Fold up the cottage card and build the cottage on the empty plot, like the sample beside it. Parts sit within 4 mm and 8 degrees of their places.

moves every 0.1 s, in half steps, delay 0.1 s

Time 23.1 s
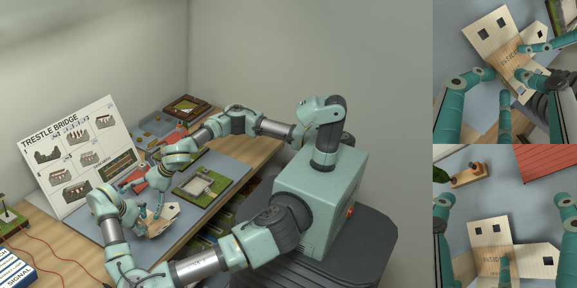C535 R454763541451587510586546521142t500418647i571541647m429541646e532708586 L455760509530584546547445569033t500524647i521488646m479488647e467729422

L507496507498500501500
Rm502508499
Lm501501499
hold
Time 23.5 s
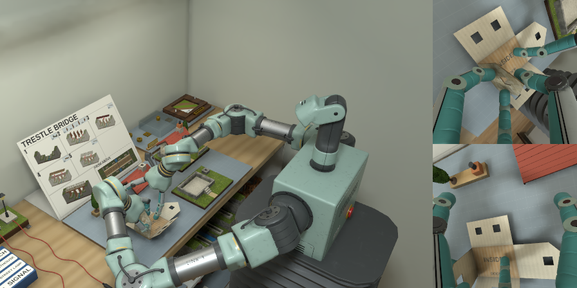C535 R454763541451587510586546521142t500418647i571541647m429541646e532707586 L456760510529585544548447570032t500524647i521488646m479488647e467729423

L499500498502500499500t500495500i496502500m505503500
L494500492503500498500
L490504483507498495500t500499500i496503500
L485508476510498493500i496503500m505504500e511516480
L483514473513500491500t500502500i496503500m505504500e514522478
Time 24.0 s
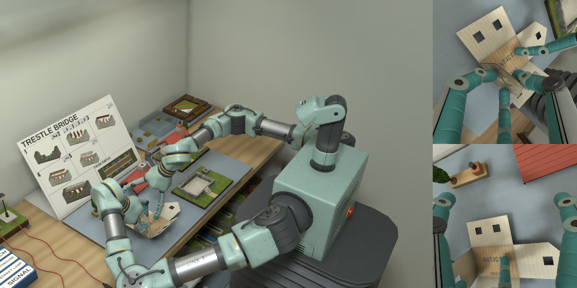C535 R454763541451587510586546521142t500418647i571541647m429541646e532708586 L455760508531583546546444569025t500521647i517490647m483490647e468730420

L482518471515500490500i496502500m505503500
L483522473515500490500i495503500m506503499
Rm501508499 L485526476513498491500i495503500m506503499
L489524481511500492500i495503500m505503500
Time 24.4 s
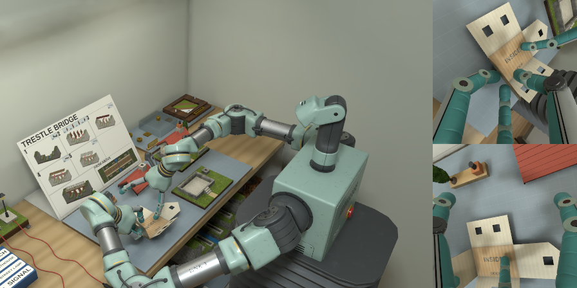C535 R454763541451587510586546521142t500418647i571541647m429541646e532708586 L452763504535577553543437564019t500523647i514492647m488493647e470733416

L494518487510500493500i495503500m504503500
L495512493i495503500m504503500
Li495503500m504503500
Lt500496499i496502498m504502498
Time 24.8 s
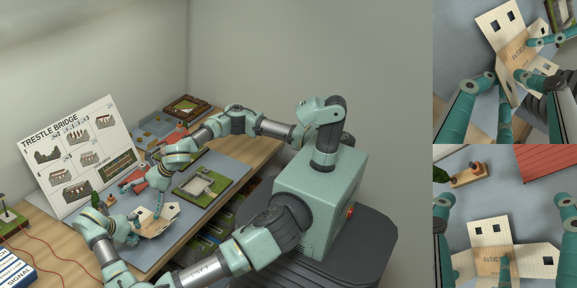C535 R454763541451587510586546521142t500418647i571541647m429541647e532708586 L450767501538572558540431560010t500523647i508496647m493497647e472735414

Lt500491497i490505494m510505494
Lt500494500i496501499m503500499
Lt500496501
Lt500498501m502499500
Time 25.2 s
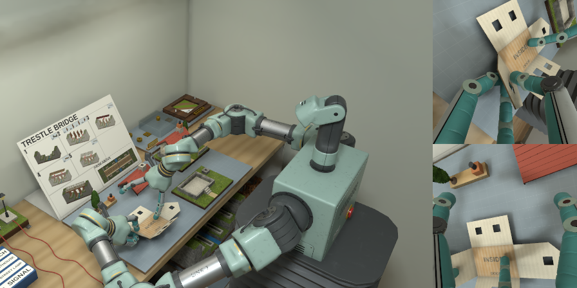C535 R454763541451587510586546521142t500418647i571541647m429541647e532708586 L450767501538572558540431560003t500516645i507498647m494499646e472735414

Lt500496500
Lt500495500
Lt500495500
R506500501 Lt500497498i491504495m508504495
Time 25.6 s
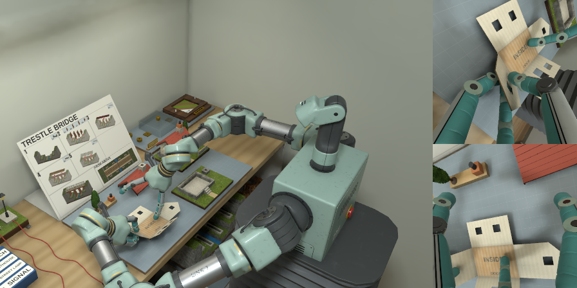C535 R454763541451587510586546521142t500418647i571541647m429541647e532708586 L450767501538572558540431560002t500513647i506497648m493498648e472735414

R506488501 L503496500t500493495i485508491m515507491
R504462502 L503488500503500498500t500489493i481511487m519510487
R504436502 L503476498509500496500i481510487
R503416500m499496500 L502462496514500492500
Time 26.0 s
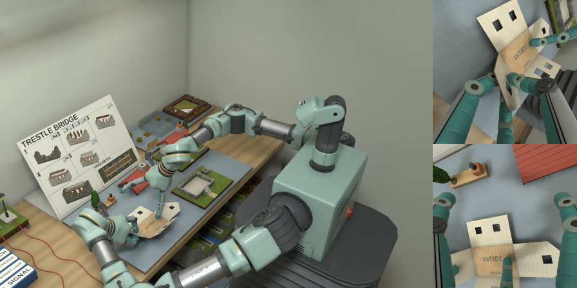C535 R454760542451587511586546522142t500418647i571541647m430548646e531704586 L450767502539571558539430560000t500511646i505498647m494499647e472735414

R504416499m499493501 L503450493517500490500
R504430499 L502450496516500488500
R503446500 L500458497515500490500
R503468500 L502474499510500493500
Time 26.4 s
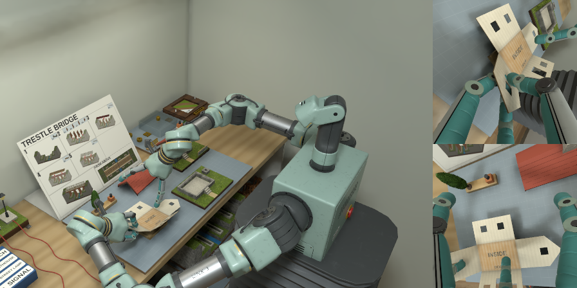C535 R454748542451586512586546522142t500418647i571541647m429543646e532696586 L450759501542564564536423553000t500511646i505499647m494499647e472734412

R503484500m500499500
hold
R503496500
hold
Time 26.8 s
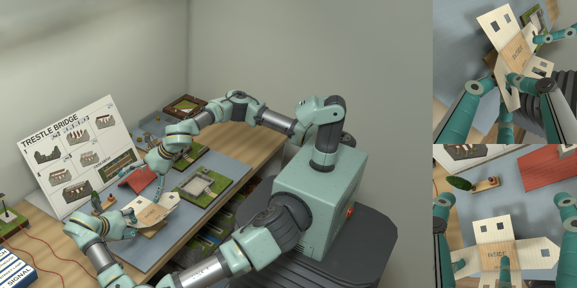C535 R454744542451586512586546522142t500418647i571541647m429541647e532694586 L449756501544560567533420550000t500511646i505499647m494499647e472734412

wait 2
R507490510504494499500 L512494514
R514482520509486496500 L524490530
R526478540514480495500 L542488556
R540482557514480495500 L554490577503502500500
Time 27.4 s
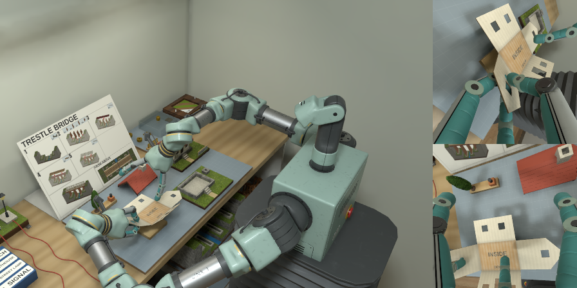C535 R455742544452587512585543530142t500418647i571541647m429541647e533691588 L452756505544560567533420550000t500511646i505499647m494499647e472735414

R550488575514480495500 L567494595
R559492583512480496500 L575498606e498542570
R562498588514480495500 L578502611503500500500e499544579
R563500590514480495500 L578504611e503544584
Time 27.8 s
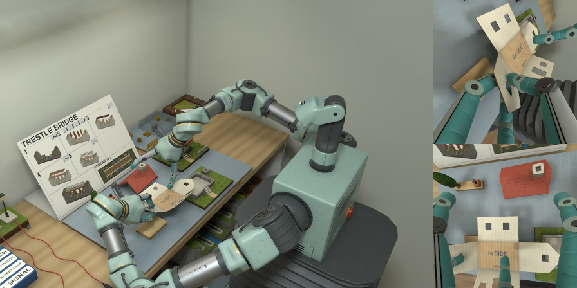C535 R464741558452587514581538544142t500418647i571541647m429541647e543688600 L464755523545559567534419548000t500511646i505499647m494499647e471742425

R562504588514480495500 L577508609504500499500
R563510585514480495500 L579510608
R562522581514480495500 L577516605
R556534573514478495500 L568520596503500500500
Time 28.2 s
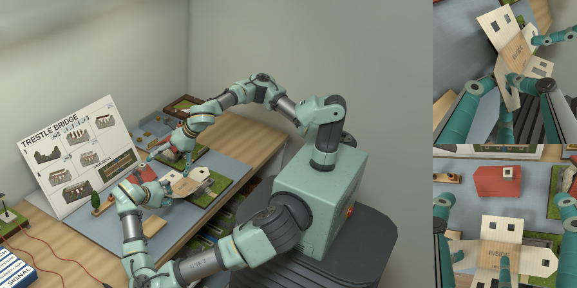C535 R475743574452587515576532557142t500418647i571541647m429541647e556688611 L477758542545558568533418547000t500511646i505499647m494499647e472748440

R541546552514480495500 L551528572
R525556529512480496500 L535534546
R510554507 L517534520
R504548499504494499500 L506528505
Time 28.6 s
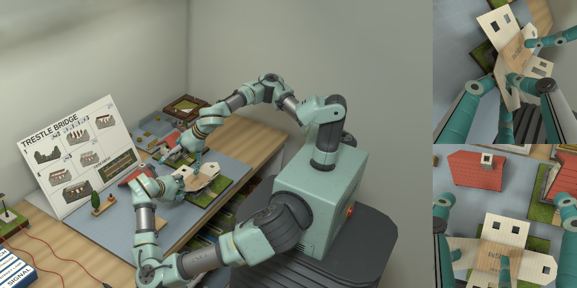C535 R480752581453587516569526567142t500418647i571541647m429541647e562692616 L485763553545557568534418546000t500511646i505499647m494499647e475753448

R502534496 L502516499
R502524499
hold
R502504499500500500500
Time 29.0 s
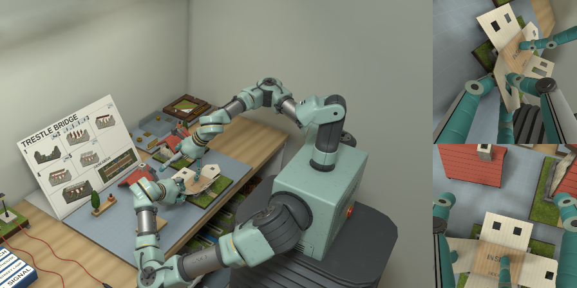C535 R480757581453586516569525568142t500418647i571541647m429541646e562695616 L485766553545557569533418546000t500511646i505499647m494499647e476754448

R502502499 L502498499500502500500
hold
hold
Rm499501500
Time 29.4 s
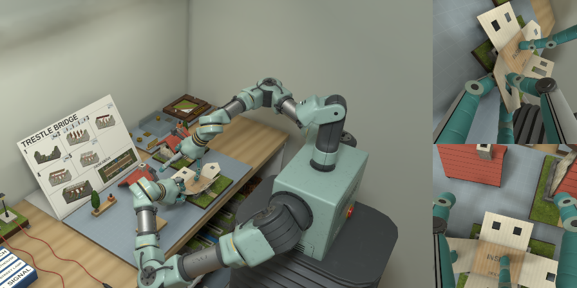C535 R480757581453587516569525568142t500418647i571541647m430540647e562695616 L485766553546557568534418546000t500511646i505499647m494499647e476754448

Lt500492496i486507491m515507491
Lt500497498i495503497m505502497
Lt500501500i501500500m499500500
Lt500502500i502499500m498499500
Rm498501499 Lt500503500i503498500m497498500
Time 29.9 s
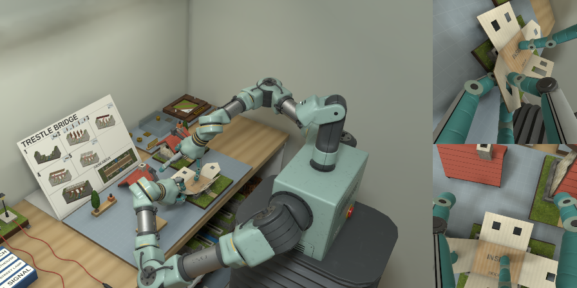C535 R480757581453587516569525568142t500418647i571541647m430541647e562695616 L485766552546557568534418546002t500513646i506498648m493498647e476754448

Lt500504500i503498500m497498500
Lt500513500i513492499m488492499
Lt500520500i519488499m482488499
Rm498502499 Lt500519501i520488500m481487500
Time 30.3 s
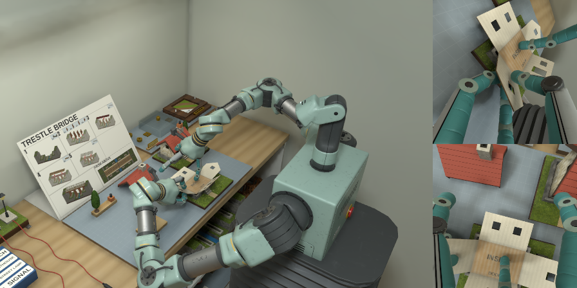C535 R480757581453587516569525568142t500418647i571541647m429541647e562695616 L485766552546557568534418546018t500522646i513494647m487494647e476754448

Lt500510500
Lt500502500i507495500
hold
L500496497
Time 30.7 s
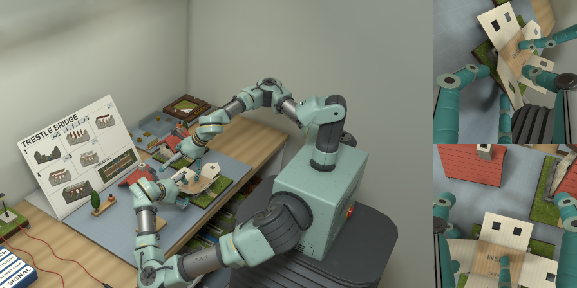C535 R480757581453587516569525568142t500418647i571541647m429541647e562695616 L485766552546557568534418546053t500535646i529483647m471483647e476754448

L495486489
L487474478e494492487
L474456460
L466446445
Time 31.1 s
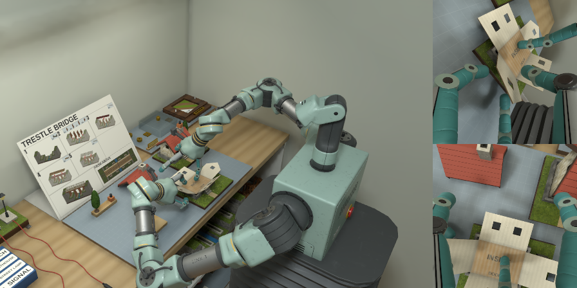C535 R480757581453587516569525568142t500418647i571541647m429541647e562695616 L483763549546557568534418546053t500535646i530483647m470483647e475752445

R502510499 L464448445498508511500
R503520498 L469460453497516520500
R505528497 L473476468494524529500
R507536495m497501499 L471486476491526533500
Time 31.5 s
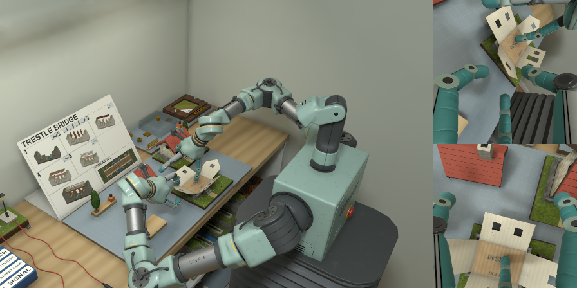C535 R481758580454587516569524568142t500418647i571541647m431541647e561696615 L477755540545562564545422544053t500535646i530483647m470483647e470744440

R505542494m496502498 L466490480492528537500
R504542492m494502498 L465490481492530537500
R505542494m492502497 L461490483494530536500
Rm488502497 L458492486493530535500
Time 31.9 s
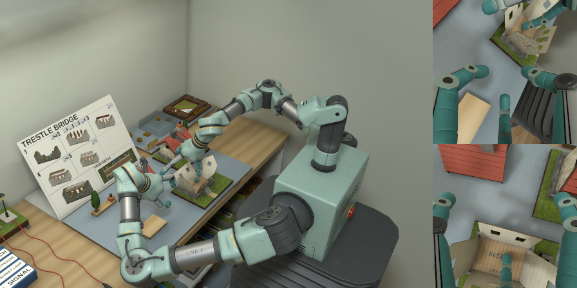C535 R481760579456588515569523568142t500418647i571541647m438541649e560697615 L470754536540575553568437537053t500535646i530483647m470483647e465733441

Rm486503496 L455492485491528536500
Rm483503494 L455490485492528537500
R503498500500500500500m487502495 L511498502503496493500
R506500498500500500500m488501495
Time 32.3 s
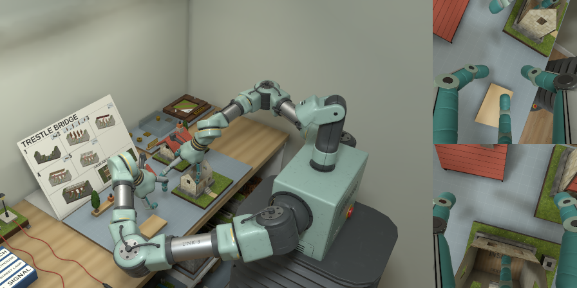C535 R481762579457589515570522568142t500418647i571541647m431541647e560698615 L463753534533583545583452529053t500535646i530483647m470483647e462725442

Rm488501495
Rm501499500 L507496503500496497500
Rm504498502
R503494500t500506500i496498500m510496503 L503498500
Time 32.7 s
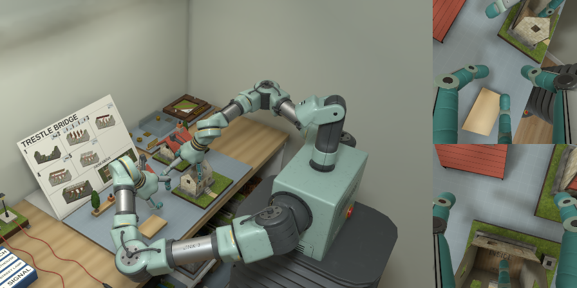C535 R481762579457589514570522568142t500418647i571541647m423543644e560697615 L467754535538579549575443533053t500535646i530483647m470483647e463729442

R503482500t500512500i490494500m517492503 L496496498499504506500
R500464500501500504500t500511500i490494500 L489494495498508511500
R502436499502500506500t500509499i491495499m511494500 L478492493497514520500
R502414499502502506500t500506500i491495500m509495500 L471490491496520525500
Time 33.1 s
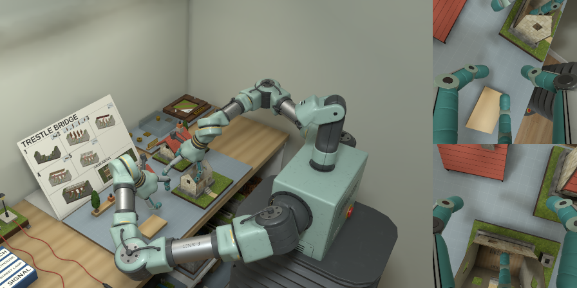C535 R481759579456589515569523568125t500429647i561535647m439535647e560696615 L466754535536580548578446532053t500535646i530483647m470483647e463728442

R502404499503502508500t500505500i490494500m510495500 L463490489495524531500
R501408504502502506500t500505500i490494500m510494500 L458488488493528535500
R505422528502504506500t500506500i490494500m510495500 L452488487492528537500
R512434555500506503500t500507500i490494500m510494500 L453486489492528537500
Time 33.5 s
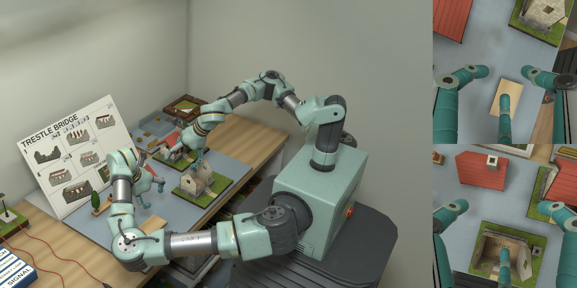C535 R481743579453587516569525568103t500437647i550529647m450529647e562687615 L458753533527588540591463521053t500535646i530483647m470483647e461720443

R518440585500508500500t500508500i490494500m510494500 L451484490494528536500
R523440601499508498500t500509500i490494500m510494500 L450484491492528537500
R524440610499508498500t500509500i490494500m510494500 L448482492492528537500
R525444612499510498500t500509500i495498500m504498500 L448482492492528537500
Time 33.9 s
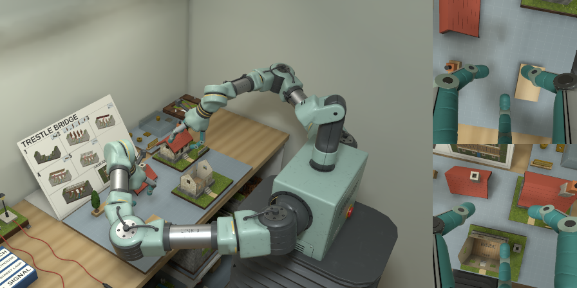C535 R484733594453587518572525565079t500446647i538522647m461522647e571682618 L449751531512594532599485505053t500535646i530483647m470483647e460712445

R524446613500510500500t500509500i495497500m505497500 L447482494494528536500
R524448613500510500500t500512500 L445482495494528536500
R525452615500508500500t500503500i494496499m507496499 L443480496492528537500
R523456616499508498500t500513497i481489494m520489494 L444478498492530537500
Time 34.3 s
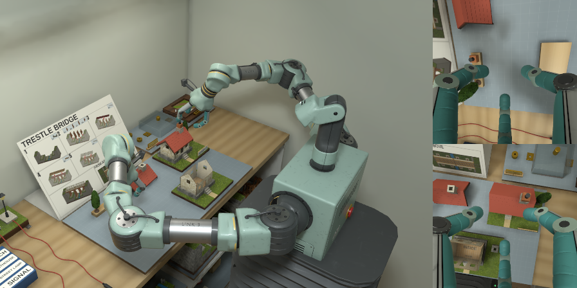C535 R487724614455587520576525560062t500459647i533519647m467519647e581679622 L438748530497596527599507488053t500535646i530483647m470483647e459705447

R523460619500510497500t500503499i498499499m503498499 L446480499492528537500
R521464617500510497500t500513498i490495497m510494497 L444482500494528536500
R519472607502508499500t500498502i510506503m490506503 L443482503494528536500
R514482593500508500500 L443484503494528536500e501494509
